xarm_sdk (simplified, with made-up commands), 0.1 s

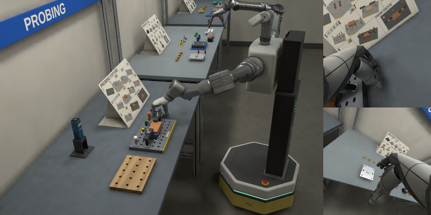R 508 -443 298, 0 0 -100, 100 0 0, 104, tips 9 -10 133, 25 112 135, 7 113 135, -11 113 131. L 527 512 3, 1 0 -100, -97 -25 -1, 17, tips 16 -27 122, 18 -74 123, 7 -47 80, -11 -43 71. Base. Camera -311 1986 1000, 43 -76 -48, -89 -46 -5
right.set_servo_cartesian([508.0, -443.1, 297.6, -179.9, 0.0, 90.0])
right.set_gripper_position(850)
right.move_thumb(8.8, -9.9, 133.1)
right.move_index(24.9, 112.2, 134.9)
right.move_middle(6.5, 112.7, 135.3)
right.move_ring(-11.4, 113.1, 131.3)
left.set_servo_cartesian([526.9, 512.4, 2.9, -179.6, -0.1, -75.6])
left.set_gripper_position(138)
left.move_thumb(15.9, -27.3, 121.7)
left.move_index(17.6, -73.7, 122.7)
left.move_middle(6.7, -46.9, 79.9)
left.move_ring(-10.8, -43.4, 71.0)
base.move(0.0, 0.0, 0.0)

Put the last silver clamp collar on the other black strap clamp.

right.set_servo_cartesian([508.2, -442.8, 297.7, -179.9, 0.0, 90.0])
left.set_servo_cartesian([526.5, 512.0, 0.1, -179.9, -0.2, -75.6])
left.set_gripper_position(92)
left.move_thumb(15.9, -30.8, 122.2)
left.move_index(17.6, -69.7, 123.7)
left.move_middle(6.7, -47.0, 79.9)
left.move_ring(-10.8, -43.7, 71.2)
base.move(-0.1, -0.2, 0.0)
